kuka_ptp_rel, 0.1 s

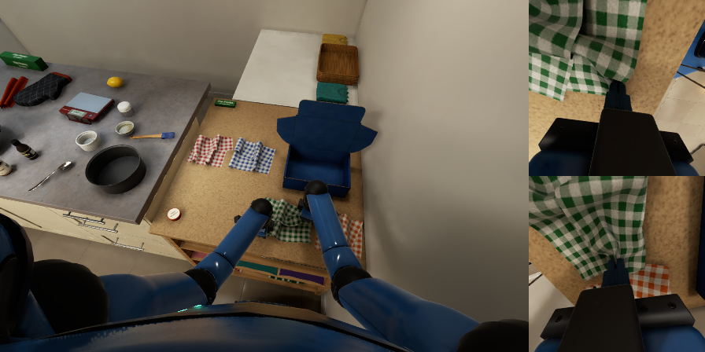R joints -13 15 66 0 -81 -62, 512 -117 50, 1 0 -100, 97 -25 1, 2. L joints -24 8 69 0 -77 -72, 439 59 13, 0 0 -100, -100 9 0, 1. Torso joints 830. Base. Head 7 56. Camera 99 9 944, 55 7 -83, 12 -99 0

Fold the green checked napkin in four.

R: PTP_REL {A1 0.15, A2 0.73, A3 -0.89, A4 -0.39, A5 1.91, A6 -0.67}
R: GRIP(0.4)
L: GRIP(0.5)
